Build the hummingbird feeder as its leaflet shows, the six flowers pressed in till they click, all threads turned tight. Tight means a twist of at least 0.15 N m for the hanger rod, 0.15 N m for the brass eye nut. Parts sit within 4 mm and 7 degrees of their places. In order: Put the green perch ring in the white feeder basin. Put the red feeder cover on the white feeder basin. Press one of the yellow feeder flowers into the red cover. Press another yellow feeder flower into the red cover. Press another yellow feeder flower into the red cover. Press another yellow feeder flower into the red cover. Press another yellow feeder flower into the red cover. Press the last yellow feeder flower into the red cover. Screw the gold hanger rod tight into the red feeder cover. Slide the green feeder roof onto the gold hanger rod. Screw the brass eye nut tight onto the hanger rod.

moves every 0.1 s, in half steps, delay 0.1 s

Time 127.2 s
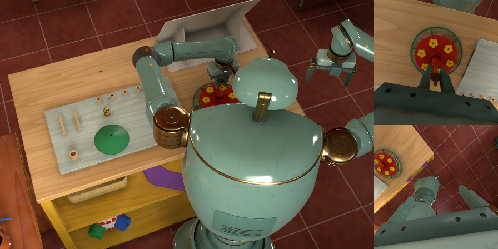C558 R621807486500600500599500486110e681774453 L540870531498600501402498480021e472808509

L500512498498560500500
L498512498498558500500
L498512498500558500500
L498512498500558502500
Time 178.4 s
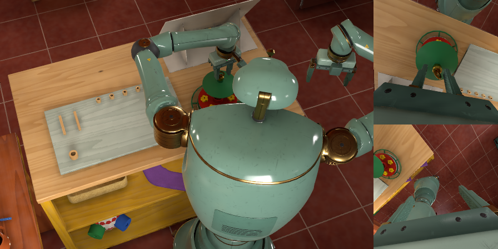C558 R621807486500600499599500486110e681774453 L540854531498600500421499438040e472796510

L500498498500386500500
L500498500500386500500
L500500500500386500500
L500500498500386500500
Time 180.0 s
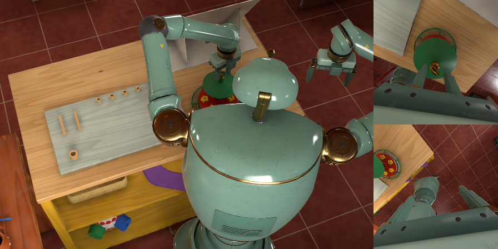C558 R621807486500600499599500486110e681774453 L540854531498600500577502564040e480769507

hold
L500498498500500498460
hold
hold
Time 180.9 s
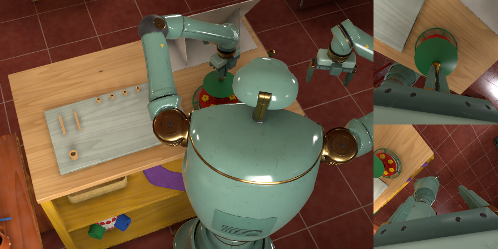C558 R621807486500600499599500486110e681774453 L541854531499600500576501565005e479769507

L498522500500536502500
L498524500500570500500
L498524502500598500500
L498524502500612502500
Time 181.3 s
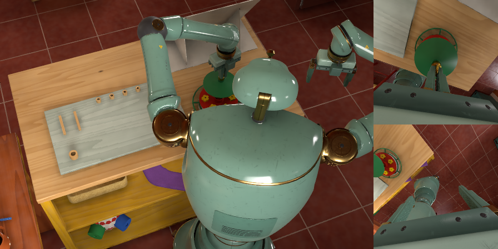C558 R621807486500600500599500486110e681774453 L540854530498600500597501525005e477773508

L500524502500616500500
L502524502500618500500
L502522502500618500500
L502522502500616500500
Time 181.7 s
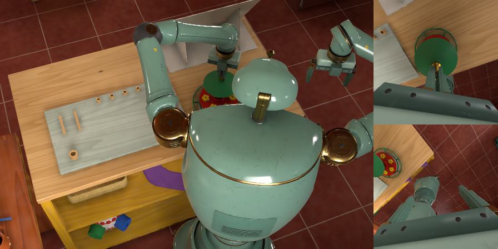C558 R621807486500600500599500486110e681774453 L540854531499600501589502455005e474781509

L502522500500616500500
L504522498500616502500
L504522498500616502500
L502522498500618502500
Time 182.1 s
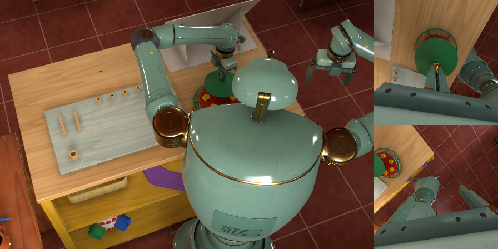C558 R621807486500600500599500486110e681774453 L540854531499600501527501404005e472788510

L502522496500618502500
L502522494500616502500
L500522492500612502500
L500522494500594502500
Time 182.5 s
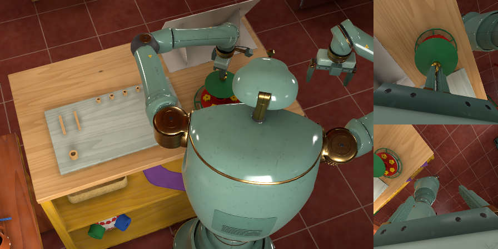C558 R621807486500600500599500486110e681774453 L540854531499600500439500421005e472794510

L498522494500574502500
L498520496500562502500
L496520494498560502500
L496520494498560502500
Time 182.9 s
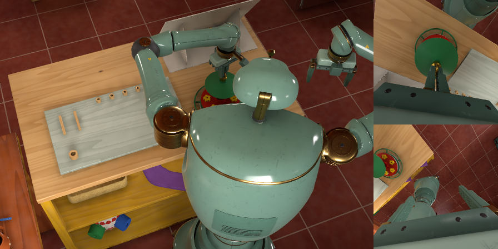C558 R621807486500600500599500486110e681774453 L541854532499600500409499458005e472798510

L494520494500560502500
L494520496500560500500
L494520496498558500500
L494520498500558502500
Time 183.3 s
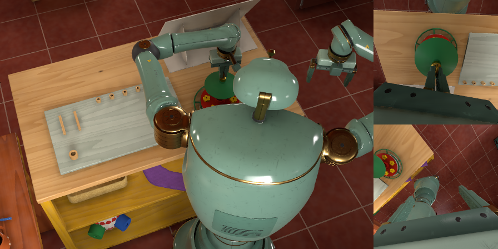C558 R621807486500600500599500486110e681774453 L541854531499600500400499493005e472801510

L494520498500560502500
L494520500500560502500
L494520500500558502500
L494520500500546502500
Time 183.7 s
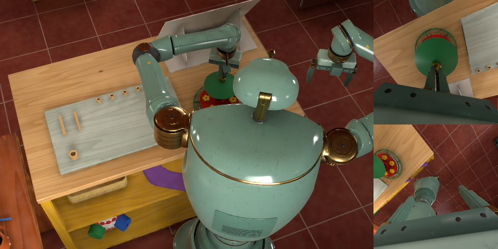C558 R621807486500600500599500486110e681774453 L541854531499600500407499538005e472804509

L496520500498532502500
L500500502500500500500
hold
hold
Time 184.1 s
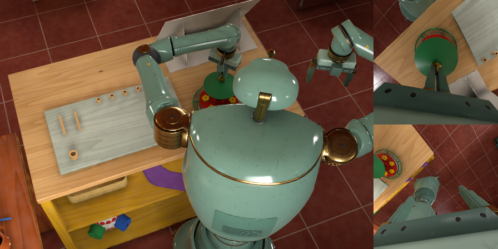C558 R621807486500600499599500486110e681774453 L541854531499600500410499545005e472804509

hold
hold
L500500498500500500535
hold
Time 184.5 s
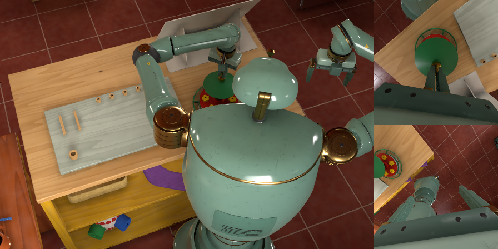C558 R621807486500600500599500486110e681774453 L541854531499600500410499544005e472804509

hold
hold
L500500500
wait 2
L498482500
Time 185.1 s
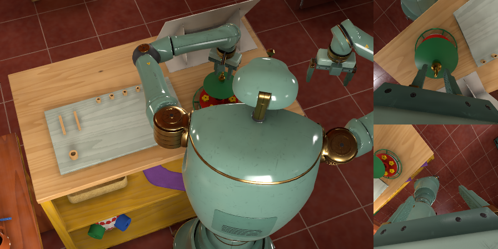C558 R621807486500600499599500486110e681774453 L541855531499600500410499544040e472804509

L500460498
L502432496
L511418491
L537430478
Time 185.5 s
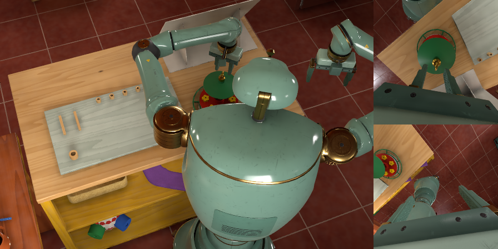C558 R621807486500600499599500486110e681774453 L542842530499600501410499544040e473796510

L566454464
L581478455
L579490454
L562498463
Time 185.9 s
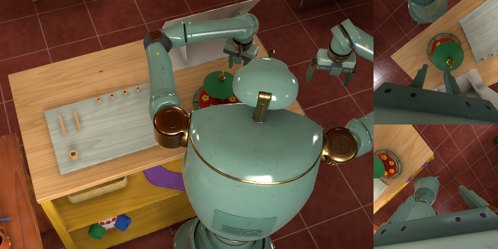C558 R621807486500600499599500486110e681774453 L557836522498600501410498544040e486789512

L544500474
L523500485
hold
hold
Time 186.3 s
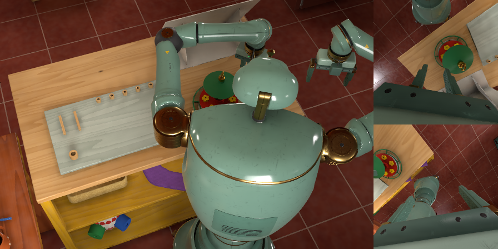C558 R621807486500600499599500486110e681774453 L563836519498600501410498544040e491788513

hold
hold
hold
hold
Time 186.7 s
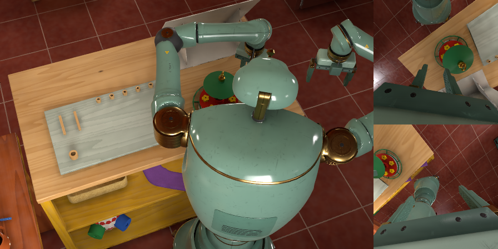C558 R621807486500600499599500486110e681774453 L563836519499600501410499544040e491788513

hold
hold
hold
hold
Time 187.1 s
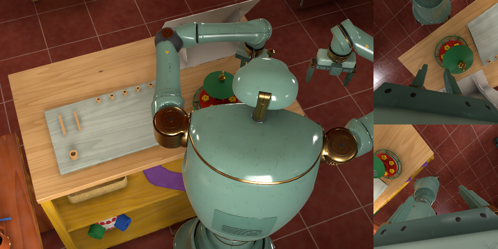C558 R621807486500600499599500486110e681774453 L563836519499600501410499544040e491788513

done
